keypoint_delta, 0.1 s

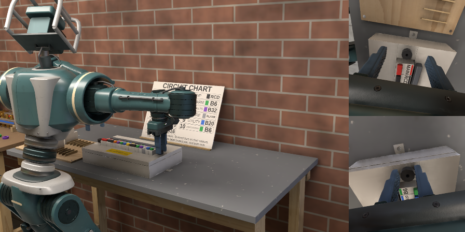R -68 490 1523, 0 100 0, -53 0 -85, 28. L -365 438 1730, 0 100 0, 64 0 77, 70. Base. Camera 569, -1 23 97, 100 3 0

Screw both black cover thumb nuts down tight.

R500498500500500500500500500 L470475514499500499499500499 B500500500
